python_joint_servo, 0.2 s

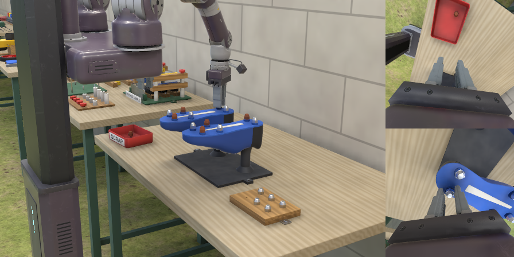R joints -35 73 11 53 1 42 -92, 486 114 192, -1 1 -100, -81 -59 0, 25. L joints 32 6 77 82 -2 15 -106, 305 342 234, 0 1 -100, 97 24 0, 30. Torso joints 944. Base. Camera -439 -1363 641, 46 84 -30, 87 -49 -1
right.servo_j([-0.613, 1.278, 0.196, 0.931, 0.016, 0.738, -1.597])
right.gripper.move(0.025)
left.servo_j([0.551, 0.107, 1.338, 1.423, -0.028, 0.266, -1.849])
left.gripper.move(0.030)
torso.move(0.944)
base.move(0.000, 0.000, 0.000)

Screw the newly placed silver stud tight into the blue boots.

right.servo_j([-0.617, 1.272, 0.202, 0.930, 0.004, 0.735, -2.118])
